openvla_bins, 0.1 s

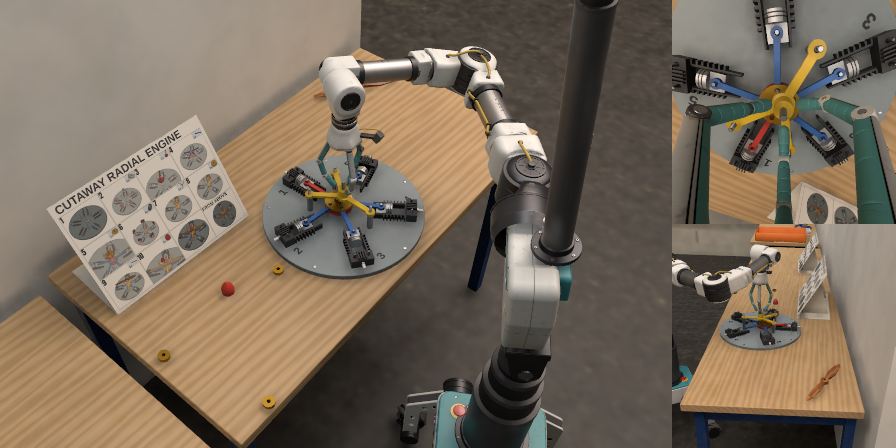R 20 -101 1714, 0 65 76, -64 58 -50, 35, tips 0 -24 199, 21 13 200, -20 12 199. Base. Camera 1346, -1 -65 -76

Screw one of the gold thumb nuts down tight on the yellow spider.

124 134 113 128 121 120 51 128 128 128 128 128 128 128 128 128 128 128 128
